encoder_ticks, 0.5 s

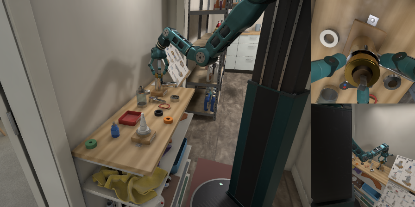R joints 76 34 83 14 -79 160, 232 -511 1036, 0 0 -100, -58 81 0, 53, tips 0 -35 153, 30 17 152, -30 17 153. Torso joints 811. Base. Camera 756 523 1381, -39 -82 -43, -90 44 -3
2917,2430,2994,2213,1147,3870,53,0,-35,153,30,17,152,-30,17,153,811,0,0,2048

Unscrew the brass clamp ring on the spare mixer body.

2895,2421,3010,2119,1165,3995,53,0,-35,153,30,17,153,-30,17,152,811,0,0,2048
